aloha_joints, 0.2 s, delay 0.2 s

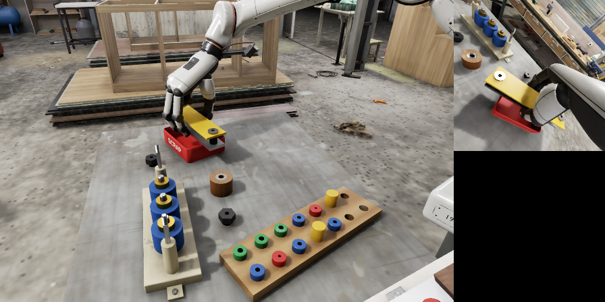R joints 66 47 64 20 69 -102, 476 -606 916, 0 0 -100, 100 -2 0, 38, tips 21 35 176, 33 95 178, 8 95 178, -14 58 83, -30 58 75. Torso joints 477. Base. Camera 815 68 1284, -48 -71 -52, -83 56 -1
[1.146, 0.812, 1.109, 0.357, 1.203, -1.772, 0.28, 0.021, 0.035, 0.176, 0.033, 0.095, 0.178, 0.008, 0.095, 0.178, -0.014, 0.058, 0.083, -0.030, 0.058, 0.075, 0.477, 0.000, 0.000, 0.000]

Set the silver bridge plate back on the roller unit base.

[1.146, 0.798, 1.088, 0.333, 1.236, -1.758, 0.17, 0.024, 0.065, 0.168, 0.032, 0.080, 0.174, 0.008, 0.079, 0.172, -0.014, 0.060, 0.079, -0.030, 0.059, 0.073, 0.477, 0.000, 0.000, 0.000]
